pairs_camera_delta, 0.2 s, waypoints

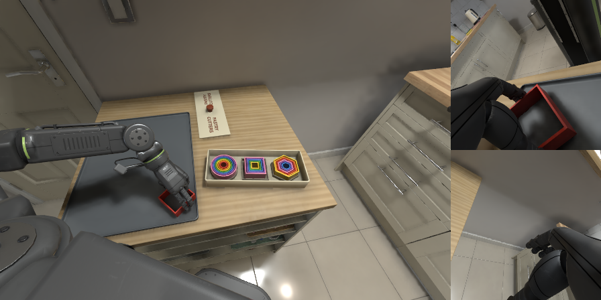R 409 -41 303, 0 64 77, 32 -73 60, 81, tips 13 -10 103, 18 89 104, 3 90 105, -11 90 102, -24 88 86. L -143 134 534, 0 64 77, -78 -48 40, 81, tips 13 11 103, 20 -89 104, 5 -89 105, -8 -34 55, -18 -32 50. Base. Head 18 51. Camera 529, 0 -63 -77

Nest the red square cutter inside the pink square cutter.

R: position x=+0 y=+0 z=+0 rotation rx=+0.0 ry=-0.1 rz=+0.1 | L: grip=-8 thumb thumb_x=-1 thumb_y=-10 thumb_z=+1 index index_x=+0 index_y=+5 index_z=+1 middle middle_x=+0 middle_y=+5 middle_z=+0 little little_x=+0 little_y=+0 little_z=+0 | base forward=+0 left=+0 turn_left=+0.0
